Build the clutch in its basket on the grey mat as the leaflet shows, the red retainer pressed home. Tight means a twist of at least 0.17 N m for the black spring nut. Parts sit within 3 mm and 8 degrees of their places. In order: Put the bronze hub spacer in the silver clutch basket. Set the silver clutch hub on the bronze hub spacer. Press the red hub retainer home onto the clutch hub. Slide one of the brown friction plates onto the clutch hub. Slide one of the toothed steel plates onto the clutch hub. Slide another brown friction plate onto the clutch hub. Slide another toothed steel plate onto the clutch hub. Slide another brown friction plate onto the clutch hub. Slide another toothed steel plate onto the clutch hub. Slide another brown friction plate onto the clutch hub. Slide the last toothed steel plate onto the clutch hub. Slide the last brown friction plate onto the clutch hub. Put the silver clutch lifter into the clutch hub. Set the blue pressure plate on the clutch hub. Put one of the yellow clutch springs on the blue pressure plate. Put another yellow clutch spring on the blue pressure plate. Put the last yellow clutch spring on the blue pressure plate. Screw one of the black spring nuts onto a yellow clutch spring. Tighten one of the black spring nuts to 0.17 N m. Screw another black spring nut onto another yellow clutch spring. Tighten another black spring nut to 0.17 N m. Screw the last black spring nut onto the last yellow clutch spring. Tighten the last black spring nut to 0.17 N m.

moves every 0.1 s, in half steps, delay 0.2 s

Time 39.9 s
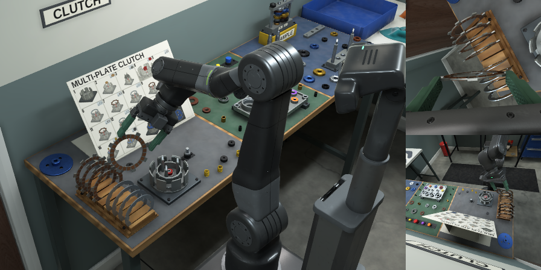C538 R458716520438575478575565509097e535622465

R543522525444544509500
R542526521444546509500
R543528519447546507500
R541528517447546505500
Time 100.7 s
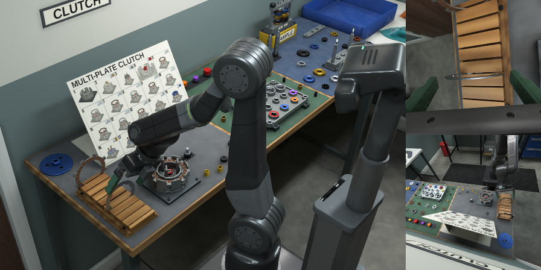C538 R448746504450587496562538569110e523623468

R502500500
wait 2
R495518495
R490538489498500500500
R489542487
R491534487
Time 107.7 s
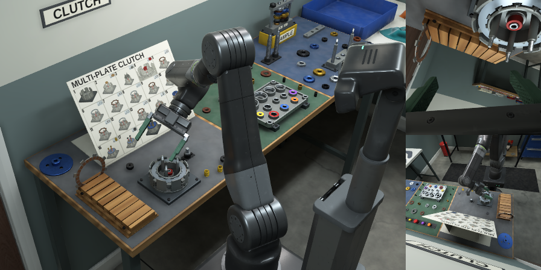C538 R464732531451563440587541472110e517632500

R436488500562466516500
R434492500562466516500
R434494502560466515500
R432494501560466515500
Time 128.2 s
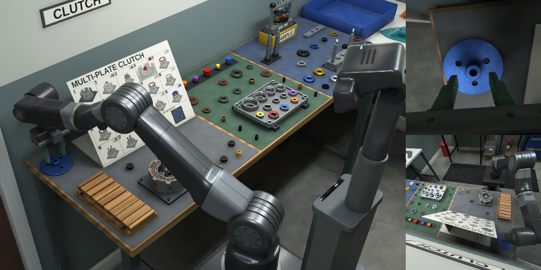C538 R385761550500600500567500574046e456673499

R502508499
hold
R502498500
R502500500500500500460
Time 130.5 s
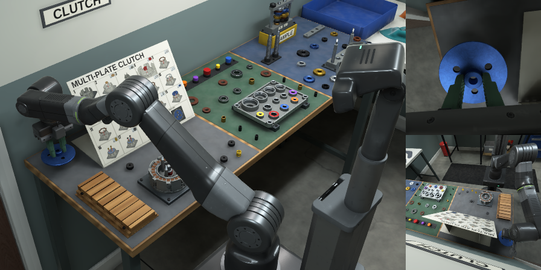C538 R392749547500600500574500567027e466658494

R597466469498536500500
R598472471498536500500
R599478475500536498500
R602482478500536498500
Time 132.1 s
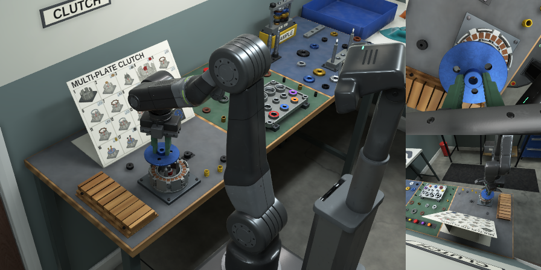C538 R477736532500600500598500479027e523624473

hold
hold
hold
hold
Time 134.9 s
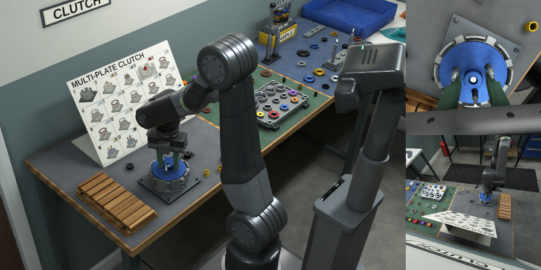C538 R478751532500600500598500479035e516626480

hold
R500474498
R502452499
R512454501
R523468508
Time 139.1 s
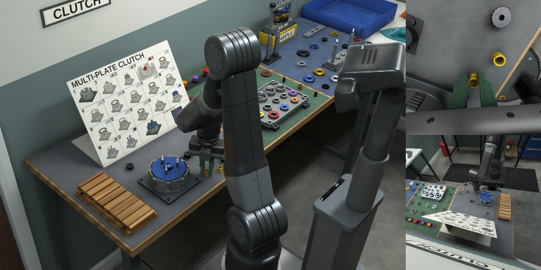C538 R508762543500600500598500479015e522627489

R446422470
R431436462
R420452457
R417464454500500502500
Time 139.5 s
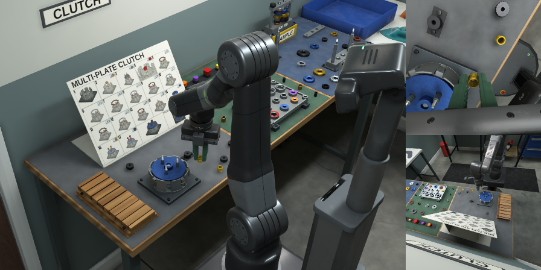C538 R499745538501600500598500479015e527623474

R422476458
R433488465
R456502477
R478512488
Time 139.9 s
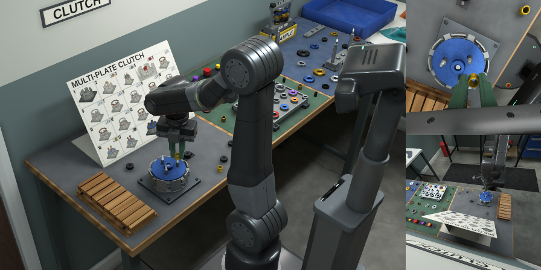C538 R482737528500600500598500479015e527623470

R493510496
hold
hold
R502512500
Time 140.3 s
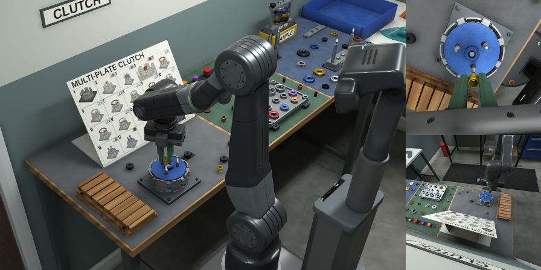C538 R477739526500600500598500479015e525623471

R502524500
R500532500
R500536500
R500536500
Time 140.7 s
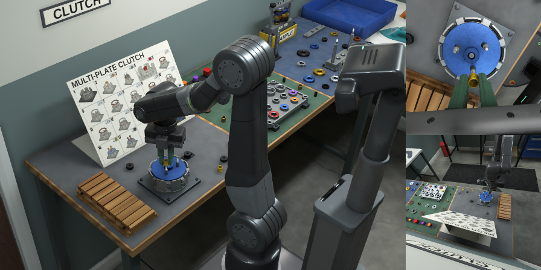C538 R477742526500600500598500479015e522624473

R502530499500500500510
R502518499500500500508
R500506500
R500500500
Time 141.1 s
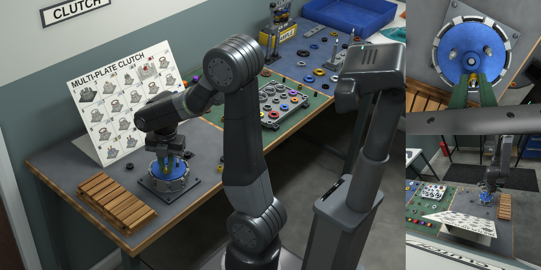C538 R477750526500600500598500479015e518625476

hold
hold
hold
hold
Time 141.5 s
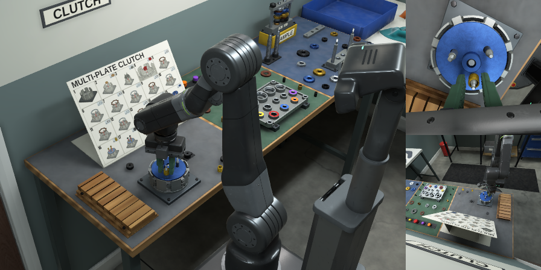C538 R477750526500600500598500479023e518625476

R500474498
R504448501500500500512
R515446506500498500500
R530460514500494500500
R555480528500486500500
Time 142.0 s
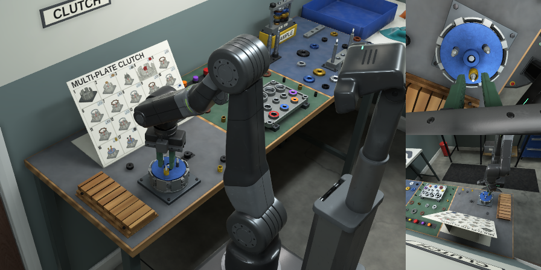C538 R478742527500600500598500479023e523624472

R579500540500478500500
R590516545500472500500
R594528546500470498500
R594536546500468498500
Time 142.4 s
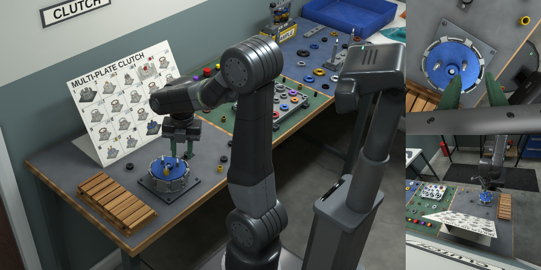C538 R494741535499600500600501495035e528623472

R590542545502470499500
R582550541502474499500
R570556534500480498500
R544552521500488498500
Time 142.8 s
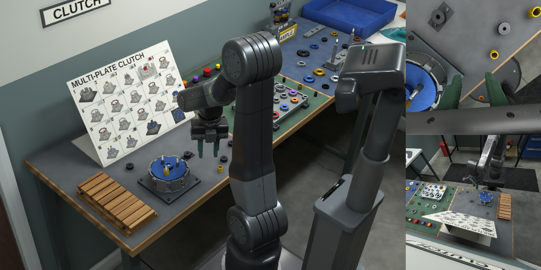C538 R513750545500600500599500517035e528625482

R520544509
R506524501
hold
R500500498
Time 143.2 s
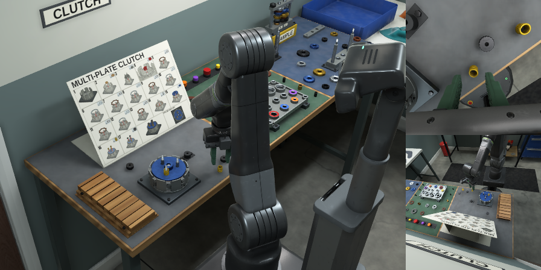C538 R519759548500600500598500522035e526627491

hold
R500502498
R500512500
R500524500
R500530500
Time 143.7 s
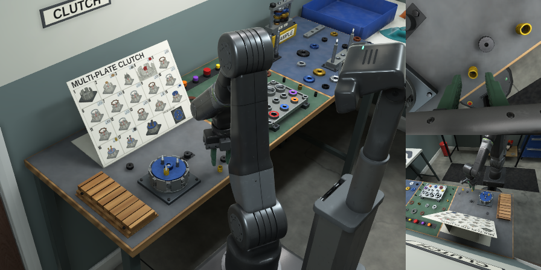C538 R519760548500600500598500522035e525628492

R500528500
R500516500
hold
hold
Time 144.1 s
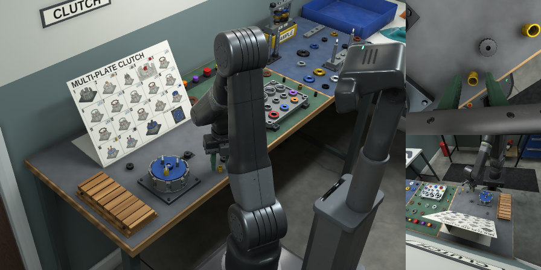C538 R519766548500600500598500522035e523630498

R500498498500500500464
R499500498
hold
R500500498
hold
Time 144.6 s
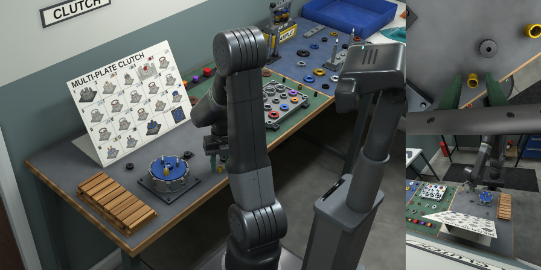C538 R519766548500600500598500522029e523630498

hold
hold
hold
R499474498500498500500
R493446496
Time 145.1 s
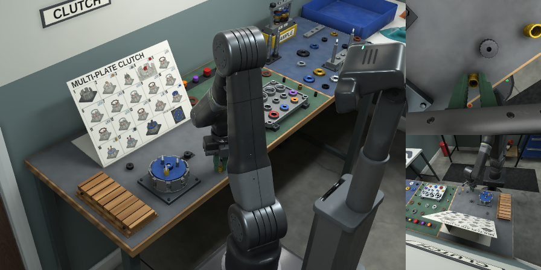C538 R519766548500600500598500522015e523630498

R473432491500492500500
R452430488500486500500
R432436485500482500500
R418446482500478502500
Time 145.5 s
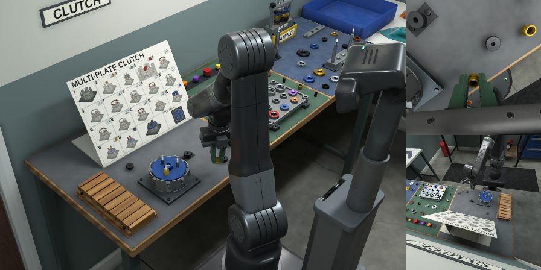C538 R514753547501600500596499528015e526626485

R413456478500478502500
R411464478500478502500
R406468479500478500500
R406474479500480500500
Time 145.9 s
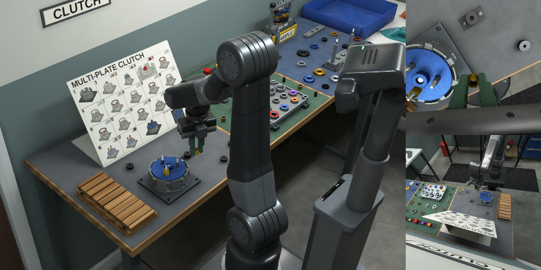C538 R495742542500600500590500544015e525624478

R416480481500486502500
R432488485498490501500
R457500489
R479510495
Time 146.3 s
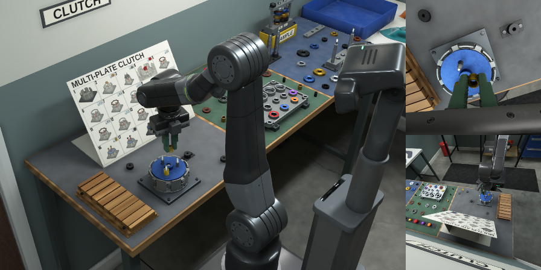C538 R476738538501600500584500554015e520625477

R494508499
hold
R502500499
hold
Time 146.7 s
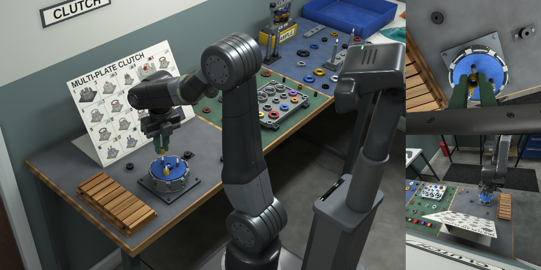C538 R473739538500600500584500554015e518625478

hold
R502510499
R502522499502500500500
R500532500
R500536500
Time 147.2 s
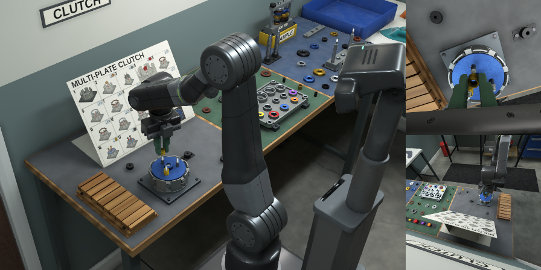C538 R473742538500600500584500554015e517626479

R502536500
R502530499500500500510
R500516498500500500508
R500504498
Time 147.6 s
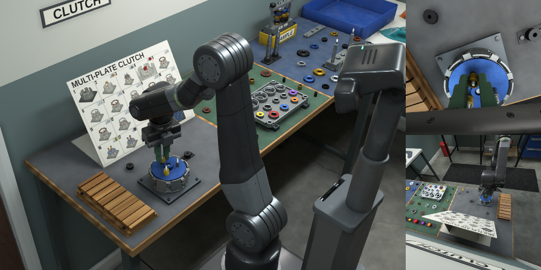C538 R473750538500600500584500554015e513627483

hold
hold
R500500500
hold
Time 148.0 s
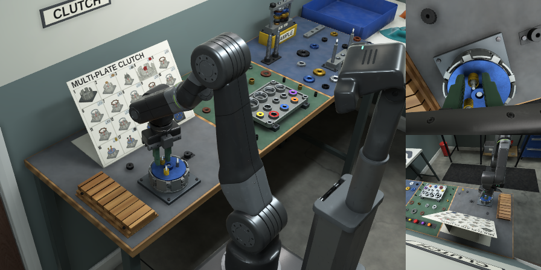C538 R473750538500600500584500554023e512628483

hold
hold
R502474499
R504448499500500500512
R514442503500498500500
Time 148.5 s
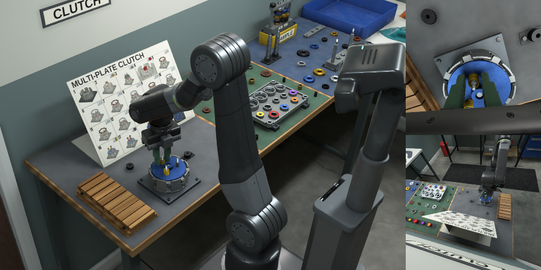C538 R473750538500600500584500554023e513627482

R530450514500496500500
R555466526500490500500
R578482536500482500500
R590500543500478500500
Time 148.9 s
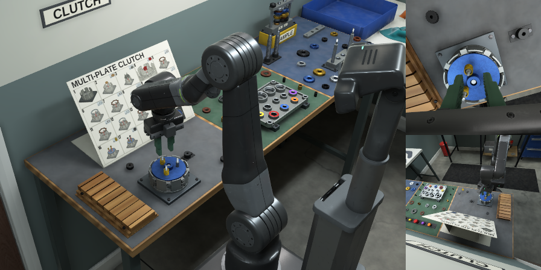C538 R478738540500600500583500556035e521625478

R594512546500476500500
R594520544500474500500
R595524542500474498500
R594528544502474499500
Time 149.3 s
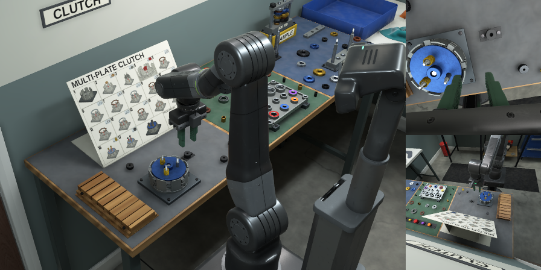C538 R498739550499600500572501570035e526625482

R592532544502474499500
R590536543500474498500
R588540543500476498500
R581544539500482498500
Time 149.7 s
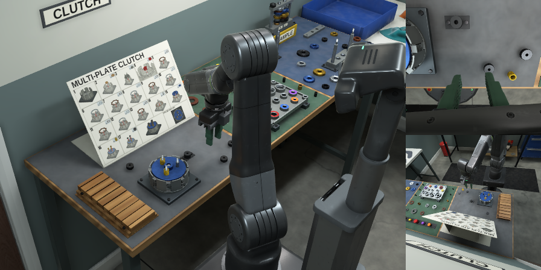C538 R518745559499600500556500583035e528627491

R568548532500488498500
R540544520
R516536508
R504520499
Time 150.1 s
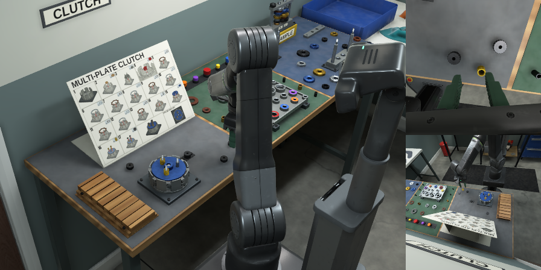C538 R535755567500600499546501589035e531631503

hold
hold
hold
hold
